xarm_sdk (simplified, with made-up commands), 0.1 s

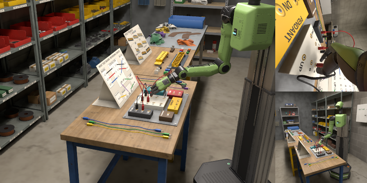R 516 -248 862, 48 -53 -70, 79 60 8, 13, tips 15 27 124, 15 67 126, 6 44 74, -10 40 66. Base. Camera 1140 1506 1676, -26 -88 -40, -96 28 1
arm.set_servo_cartesian([516.4, -247.9, 861.8, 173.3, 45.0, 122.5])
arm.set_gripper_position(119)
arm.move_thumb(15.4, 27.1, 124.0)
arm.move_index(15.0, 67.1, 125.9)
arm.move_middle(6.2, 44.0, 74.3)
arm.move_ring(-10.1, 40.4, 65.9)
base.move(0.0, 0.0, 0.0)

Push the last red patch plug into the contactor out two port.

arm.set_servo_cartesian([515.6, -246.8, 863.7, 175.8, 45.0, 124.8])
arm.move_thumb(15.2, 27.2, 124.0)
arm.move_index(14.8, 66.7, 125.9)
arm.move_middle(6.0, 44.1, 74.5)
arm.move_ring(-10.2, 40.4, 65.2)
